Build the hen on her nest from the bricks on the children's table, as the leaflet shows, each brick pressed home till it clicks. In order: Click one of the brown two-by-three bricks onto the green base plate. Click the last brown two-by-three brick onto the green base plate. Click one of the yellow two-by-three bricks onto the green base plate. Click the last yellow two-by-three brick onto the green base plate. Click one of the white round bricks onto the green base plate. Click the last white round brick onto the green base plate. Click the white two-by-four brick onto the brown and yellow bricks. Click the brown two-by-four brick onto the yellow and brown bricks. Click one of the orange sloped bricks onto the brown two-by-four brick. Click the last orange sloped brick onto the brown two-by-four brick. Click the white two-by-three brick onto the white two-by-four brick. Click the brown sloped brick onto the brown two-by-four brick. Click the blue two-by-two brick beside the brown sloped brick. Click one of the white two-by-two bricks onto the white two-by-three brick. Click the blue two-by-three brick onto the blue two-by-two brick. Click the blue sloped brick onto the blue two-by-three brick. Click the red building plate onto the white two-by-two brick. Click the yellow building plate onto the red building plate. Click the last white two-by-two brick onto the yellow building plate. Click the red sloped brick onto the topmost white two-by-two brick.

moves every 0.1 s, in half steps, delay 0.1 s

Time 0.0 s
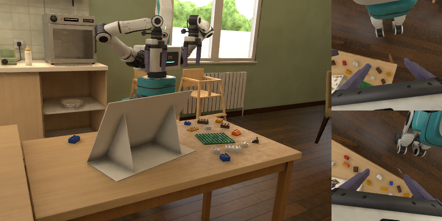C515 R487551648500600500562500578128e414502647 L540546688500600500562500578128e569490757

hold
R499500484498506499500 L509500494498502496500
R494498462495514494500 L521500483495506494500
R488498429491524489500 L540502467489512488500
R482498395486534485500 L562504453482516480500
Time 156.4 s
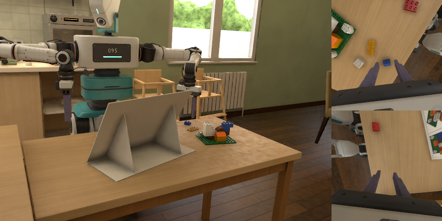C515 R398595548500600500527500404047e323523553 L535610632500600500409500541057e544529705

R497500501
hold
hold
hold
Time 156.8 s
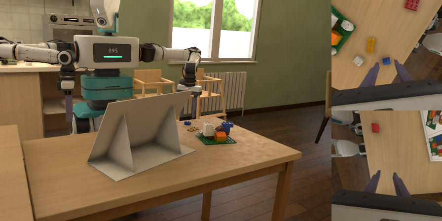C515 R397595548500600500527500404047e323523554 L535610632500600500409500541057e544529705

L500514500
L503528499
L503536499
L502538501
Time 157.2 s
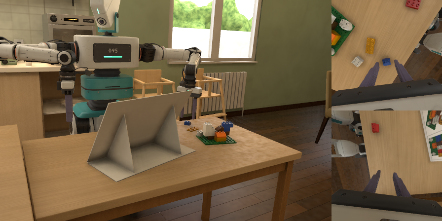C515 R397595548500600500527500404047e323523554 L535614631500600500409500540057e545530704

L499530502
L500518500500498500460
L500510500500498500460
L500502500500500500460
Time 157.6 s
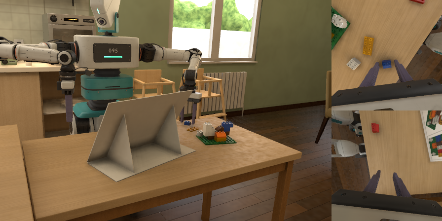C515 R397595548500600500527500404047e323523554 L535620632500600500408500540057e545531703

hold
L500500500500500500460
L500500500500500500490
L501496498500500500490
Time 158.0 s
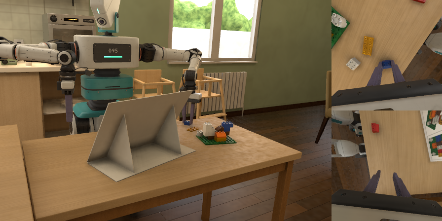C515 R397595548500600500527500404047e323523554 L535620632500600500408500540031e545531703

L503482495500502500490
L511464488500506500500
L531450466500518500500
L551446440500530500500
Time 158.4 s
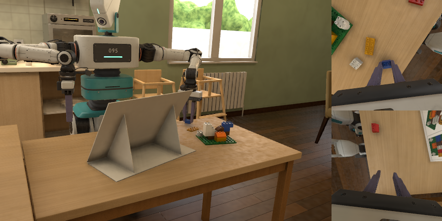C515 R397595548500600500527500404047e323523554 L537615629500600500410500544030e546531701

L564452425500536500500
L568460418500540500500
L571464418501540498500
L571464418499540497500e510502415
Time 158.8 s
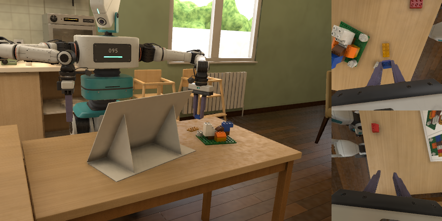C515 R397595548500600500527500404047e323523554 L551604613499600500426499567030e550534685

L571464418498542496500e506494414
L571464418498542496500
L571468418499540497500
L569472421499538497500
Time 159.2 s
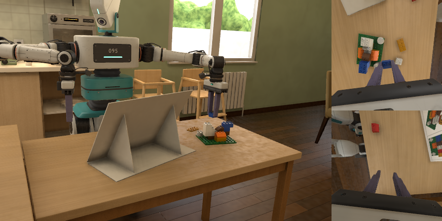C515 R397595548500600500527500404047e323523554 L567596594499600500451499587030e550533664

L561486433499532497500
L549500446498526496500
L533514467498516496500
L516520487501508496500
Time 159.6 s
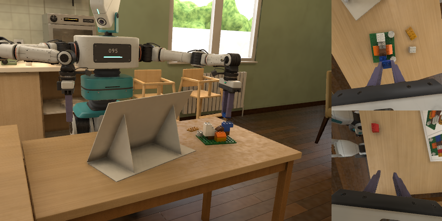C515 R397595548500600500527500404047e323523554 L579594581498600500472500596030e545531647

L507516497
hold
hold
hold
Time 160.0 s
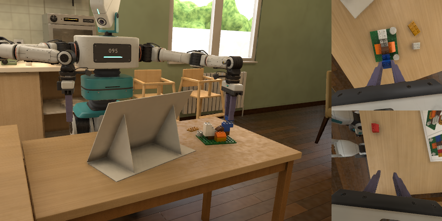C515 R398595548500600500527500404047e323523554 L580596580500600500474500597030e545532646

L500504500
L500510500
L502512501
L500510500
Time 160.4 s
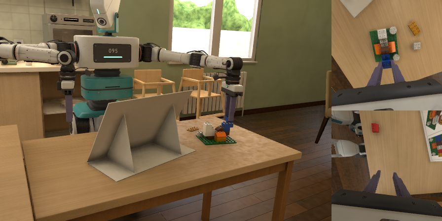C515 R397595548500600500527500404047e323523554 L580598580500600500474500597030e545533646

L500512500
L500518500
L500524500
L497532501
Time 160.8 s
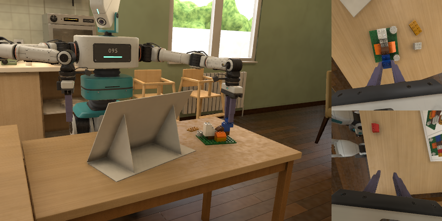C515 R397595548500600500527500404047e323523554 L580599580501600500474500597030e545534646

L497530501
hold
hold
L500516500
L500504500500500500516
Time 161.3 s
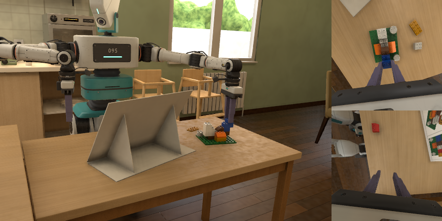C515 R397595548500600500527500404047e323523554 L580599580501600500474500597030e545534646

L500500500
hold
hold
hold
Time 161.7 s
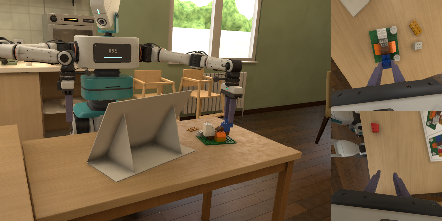C515 R397595548500600500527500404047e323523554 L580599580501600500474500597046e545534647

hold
L500496500
L499480502
L492462502501502503510
